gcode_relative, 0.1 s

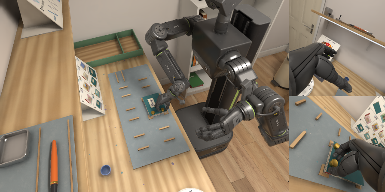R 405 122 46, 0 -1 -100, 98 -22 0, 27, tips 13 19 105, 20 59 105, 5 59 106, -8 34 56, -18 33 50. L 396 455 410, 72 -56 -41, -64 -76 -8, 81, tips 13 10 103, 18 -89 104, 3 -90 105, -11 -90 102, -24 -88 86. Base. Camera 637 735 946, -14 -63 -76, -95 30 -7

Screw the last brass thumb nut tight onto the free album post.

T1 G91 G1 X0.4 Y0.0 Z0.0 A-0.1 B0.1 C11.7 S26.8
